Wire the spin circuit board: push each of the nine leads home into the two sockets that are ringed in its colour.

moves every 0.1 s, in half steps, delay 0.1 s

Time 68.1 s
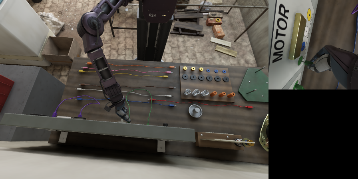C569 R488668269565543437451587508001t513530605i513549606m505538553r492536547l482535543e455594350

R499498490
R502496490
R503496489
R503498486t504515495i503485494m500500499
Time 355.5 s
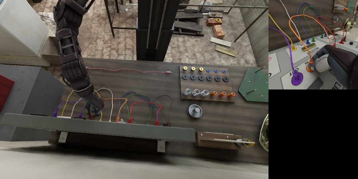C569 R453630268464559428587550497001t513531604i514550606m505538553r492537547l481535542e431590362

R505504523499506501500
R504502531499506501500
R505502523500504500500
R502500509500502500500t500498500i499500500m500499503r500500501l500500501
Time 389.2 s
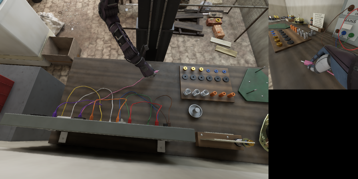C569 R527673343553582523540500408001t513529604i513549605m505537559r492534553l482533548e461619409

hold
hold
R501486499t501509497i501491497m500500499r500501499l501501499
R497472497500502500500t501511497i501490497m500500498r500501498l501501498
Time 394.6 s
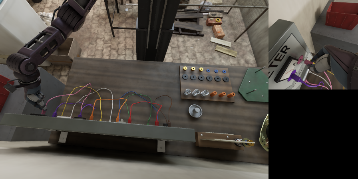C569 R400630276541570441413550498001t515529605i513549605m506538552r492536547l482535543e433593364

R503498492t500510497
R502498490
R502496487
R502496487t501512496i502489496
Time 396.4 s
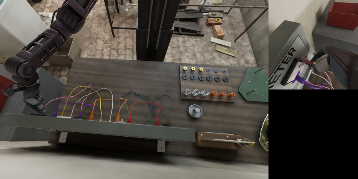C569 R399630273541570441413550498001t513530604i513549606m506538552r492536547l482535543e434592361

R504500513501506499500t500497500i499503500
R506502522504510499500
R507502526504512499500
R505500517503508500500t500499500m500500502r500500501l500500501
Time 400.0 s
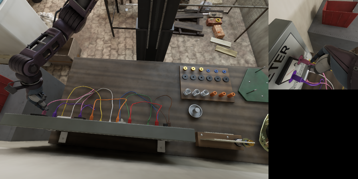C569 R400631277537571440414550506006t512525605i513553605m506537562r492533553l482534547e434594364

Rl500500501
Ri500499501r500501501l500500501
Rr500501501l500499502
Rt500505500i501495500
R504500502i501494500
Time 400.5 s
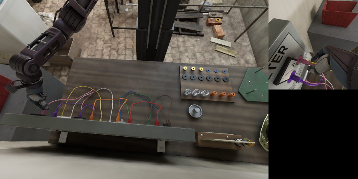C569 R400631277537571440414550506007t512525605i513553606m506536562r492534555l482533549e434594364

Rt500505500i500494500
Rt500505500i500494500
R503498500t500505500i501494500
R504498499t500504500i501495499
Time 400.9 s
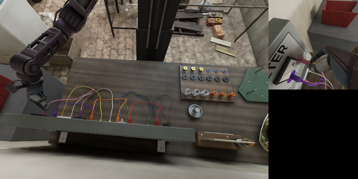C569 R400631277537571440414550506000t512531605i513547606m506536562r492534555l482533550e434595364

Rt501506498i501492498
R503498497t501511496i502488496m500500498r500500498l501500498
R502496496m500500497
R502496493r500500497
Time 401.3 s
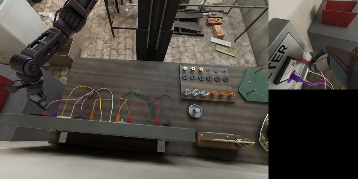C569 R400631277537571440414550507000t512531605i514544606m506536561r492534554l482533549e434594364

R502496490m500500497l501500498
Rt502511497m500500497r500500498
hold
R505498493m500500497r500500498l500500498
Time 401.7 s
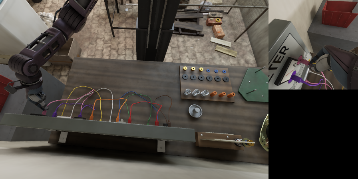C569 R400631277537571440414550507000t510531605i514544606m506536557r492534552l483533547e434594363

hold
Rt504513496i502488495m500501498r500500498
R503496494t504515495i502486494r500501498l500501499
R502496496i502485494m500501499l500501499
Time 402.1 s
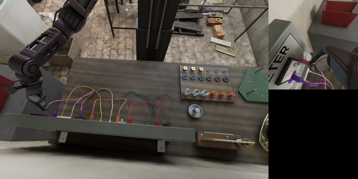C569 R400630277537571440414550507000t510532605i514545606m506537554r492534549l482533545e434594363

R500496494t504513496i502487495l500501499
R500496492t504511497i501490497r499501499
R503496489m500500501r499501500
R506498489m500499502l500500501
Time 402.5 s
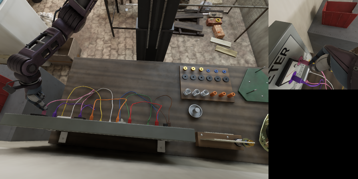C569 R400630276537571440414550507000t511534605i514543606m506538554r492535548l482534544e434594362

R505500490
R503502489i502490497r500500501
hold
R505500490
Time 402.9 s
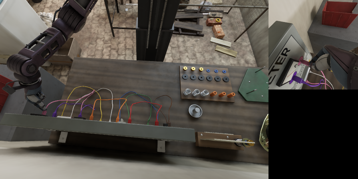C569 R400630276537571440414550507000t511535604i514543605m506537556r491535549l482534545e434593362

hold
hold
R504500499t502507497i501493497m500500501r500500501l500500501
R504498504t501501499i499500499m500500503l501499502
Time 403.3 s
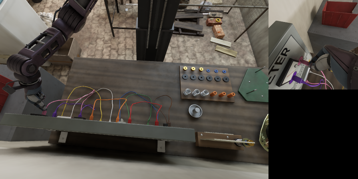C569 R400630276537571440414550507000t512534605i515542605m506537556r491535550l482534545e434594363

R503500506t501494500i498508500m500500505r500500502l501498503
R504502504t501492500i498512500m500500505r500498504
R505504506i499512500m500500504l500499502
R505504506i499508500r500499503
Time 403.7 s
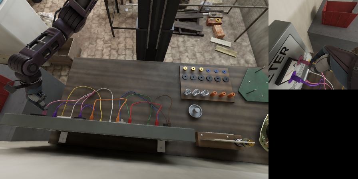C569 R400630277537571440414550506004t512527604i513551605m506537562r492533554l482532548e434594364

Ri499503500
Rl500501501
Ri500499500
Rr500500501
Rt500505500i500496500
R503498500
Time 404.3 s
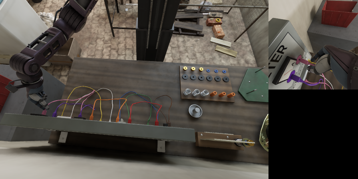C569 R400631277537571440414550506006t513525604i513553605m506537562r492533555l482533550e434595365

R504500499t500505500i500496500
Rt500505500i500496500
Rt500505500i501496500
R503498500t500505500i501495500
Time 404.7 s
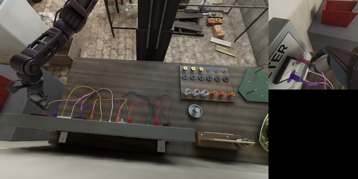C569 R400631277537571440414550506000t513531605i513548605m506537562r492533556l482533550e434595364

Rt500501500i500497500
R501498499t501507498i501494498m500500499r500500499
R502498496t501511497i501490497m500500497r500500497l501500498
R502496493
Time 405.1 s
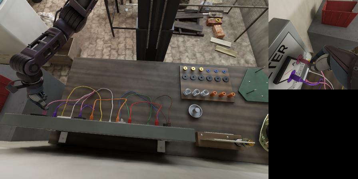C569 R400631277537571440414550507000t512532605i514547606m506537562r492533555l482533550e434595364

R503496492m500500497
Ri502490497m500500497r500500498l500500498
Rt503511497r500500498
Rm500500497r500500498l500500498
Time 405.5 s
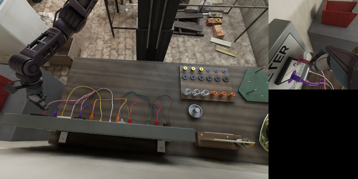C569 R400631277537571440414550507000t511533605i513547606m506537558r492533552l482533547e434594363

hold
Ri502489496m500500498r500500498l500500499
R503498500t503506498i501493498m500500501r500501500
R503498506t502498499i499501499m500500504r500500503l500500502
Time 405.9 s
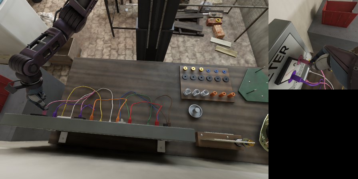C569 R400630277537571440414550507000t511534605i514547606m506537555r492533550l482533546e434594364

Rt502493499i499506499m500499506l500500503
R503500503t501492499i499507499m499500505
Ri499506499m500500502r500500502
R501500504i499503500m500501501l500500501
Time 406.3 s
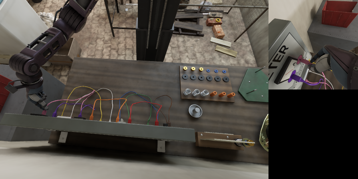C569 R400631277537571440414550506004t513527604i513552605m505536561r492533553l482533548e434595364

Rt500499500m500500501l500500501
Rr500501501l500500501
Ri500499500l501500501
hold
Rt500504500i501495500
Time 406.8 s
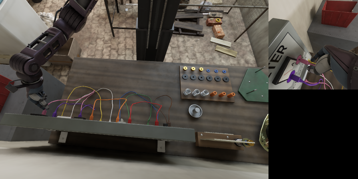C569 R400631278537571440414550506007t513525604i513553605m505536562r492534555l482533550e434595365

R504500499
R507504496t500504500i501495500
Rt500504500i500495500
Rt500504500i500495500
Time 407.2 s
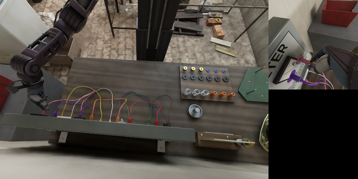C569 R401631277537571440414550506000t513530604i514548606m505536562r492534555l482533550e434595364

R503498500t500504500i500495500
Rt500501500i500498500
R501496499t500506498i501492497m500500499r500500499l500500499
Rt501507498i502491497m500500497r500500497l500500498
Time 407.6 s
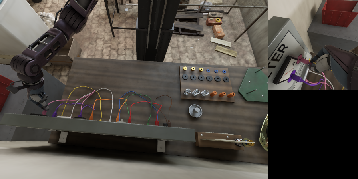C569 R400631277537571440414550507000t512530605i514545606m505536562r492534555l482533550e434595364

R502496496t501508498
R502494496t501510498i501493498m500500497l500500498
Rt501511497i501492497m500500497r500500498l500500498
Rt501512497i501491497r500500498
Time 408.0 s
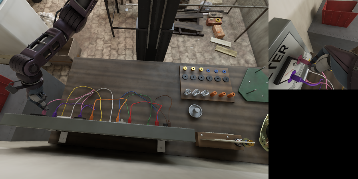C569 R400631277537571440414550507000t512530605i514543606m505536558r492534552l482533547e434594363

Rm500500497r500500498l500500498
Rr500500498l500501498
Rm500500498
hold
R502498496m500501499r499501499l500501499
R500498494
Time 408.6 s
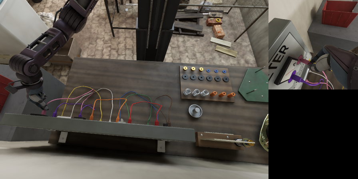C569 R400631277537571440414550507000t511531605i514544606m505536555r492534550l482534545e434594363

R502498493
R503498492
R505498490
R505498490
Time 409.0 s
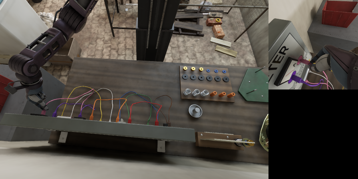C569 R400631276537571440414550507000t511531605i514544606m505537555r491535549l482535544e434594363

hold
R505500490
hold
hold
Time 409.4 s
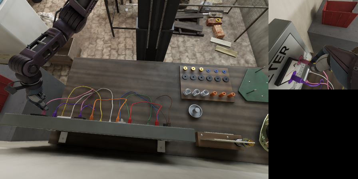C569 R400631276537571440414550507000t510531605i514544606m505537555r491535549l482535544e434594362

hold
R505500490
hold
R505502487
hold
R506498486
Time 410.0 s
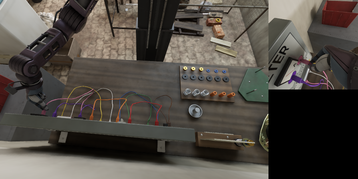C569 R400631276537571440414550507000t510532605i514544606m505537555r491535549l482535544e435594362

R506496483
hold
R506498483
hold
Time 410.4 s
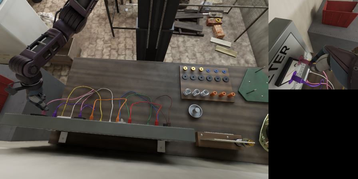C569 R400631276537571440414550507000t510532605i514544606m505537555r491535549l482535544e435594361

R505498482
hold
hold
hold
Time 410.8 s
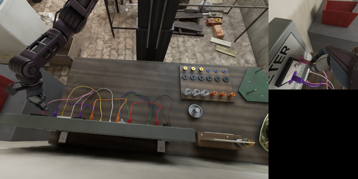C569 R400631276537571440414550507000t510532605i514544606m505537555r491535549l482535544e435594361

hold
R505496482
R505498482
R507500480
R508498479
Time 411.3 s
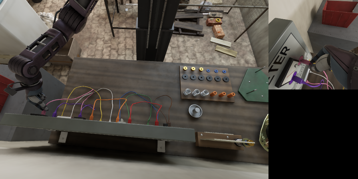C569 R400631276537571440414550507000t510532605i514544606m505537555r491535549l482535544e435593361

R508496479
hold
hold
hold
hold
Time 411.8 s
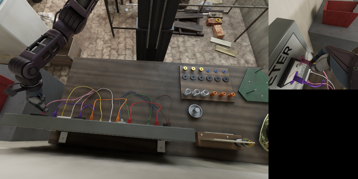C569 R400631275537571440414550507000t510532605i514544606m505537555r491535549l482535544e435593360

hold
R505498493
R504496502
R504498507
R504496507r500501499
R504496507t502503499i501498499m500500501r500500501l500500501
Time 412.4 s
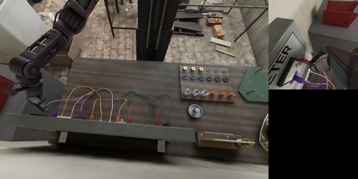C569 R400631275537571440414550507000t511532605i514544606m505537555r491535549l482535544e435594362

R502494509t501490500i499511501m500500505
R497486514t501482500i499521500r500499506l500499504
R492476524t500481499i498522499m500500505l500499503e481492520
R485464543t500488499m500499504e462484548
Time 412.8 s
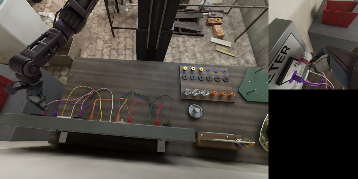C569 R400629277537571439414550506013t513521605i513556607m505537559r491534552l482534546e433594365

R481458569i500506498l500500501e444468578
R487466593i500501500r500500501l500500501e436454610
R500482606e445448624
R511492609l501500501
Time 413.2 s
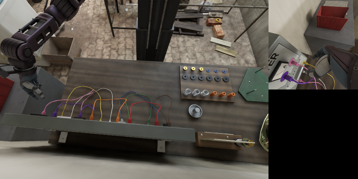C569 R396623293536571439414550507025t512513604i513566605m505536562r491534555l481534548e421586386

R515496603
R512498587
R508498568
R504500548l500499501
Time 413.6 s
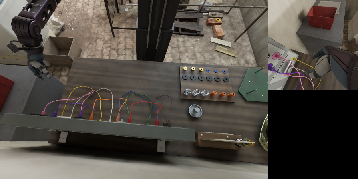C569 R398622313537571439414550506025t512513604i512566605m505536562r491534555l482534549e420583406

R503500530
R504500513
hold
hold
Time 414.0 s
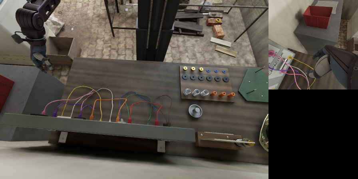C569 R399622319537571439414550506025t512513604i512566605m505536562r491534555l482533550e421584410

hold
hold
hold
R501500499
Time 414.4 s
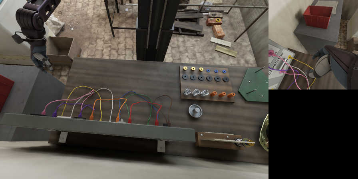C569 R399622319537571440414550506025t512513604i512566605m505536562r491534555l482533550e421584410

hold
hold
hold
hold
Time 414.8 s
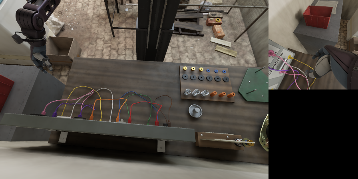C569 R398622319537571440414550506025t512513604i512566605m505536562r491534555l482533550e421584409

done
